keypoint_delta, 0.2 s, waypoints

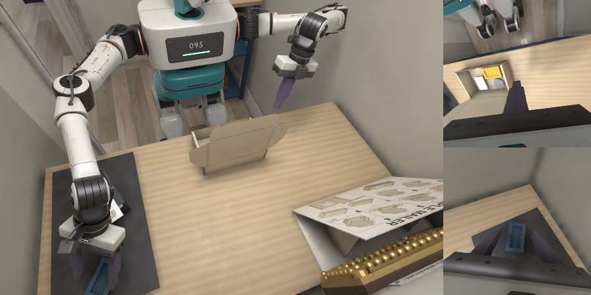R -274 674 40, -13 84 -53, -97 0 24, 82. L 234 588 570, -15 96 -22, 95 20 25, 0. Base. Camera 751, 5 84 54, 100 -6 0

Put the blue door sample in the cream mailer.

R501530499499500499500500501 L500500500
